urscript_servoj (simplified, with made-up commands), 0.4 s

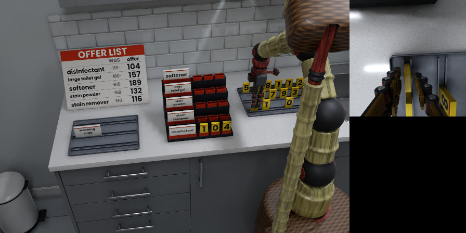R joints 15 8 27 91 0 53 -85, 571 -145 63, 1 0 -100, 94 -35 1, 26. Torso joints 150. Base. Camera -540 814 1142, 70 -33 -63, -45 -89 -3
servoj([0.2651, 0.1456, 0.4628, 1.5894, 0.0061, 0.9335, -1.4784])
rq_move(205)
set_torso([0.150])
set_base([0.000, 0.000, 0.0000])

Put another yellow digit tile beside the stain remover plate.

servoj([0.2643, 0.1500, 0.4705, 1.5929, 0.0061, 0.9155, -1.4776])
